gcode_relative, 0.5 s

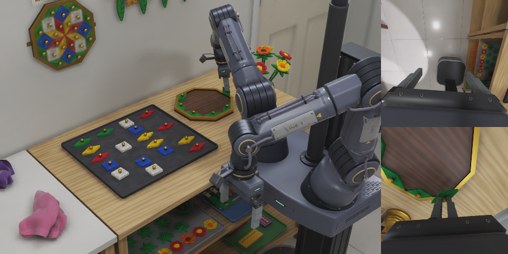R -204 -657 75, -12 11 -99, -66 -75 -1, 11. L 422 140 280, 0 0 -100, 0 -100 0, 110. Base. Camera 1110 868 1189, -49 -67 -55, -81 59 0

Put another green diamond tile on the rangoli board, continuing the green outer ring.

T1 G91 G1 X-1.6 Y0.3 Z-8.3 A0.0 B0.4 C0.1 S7.3
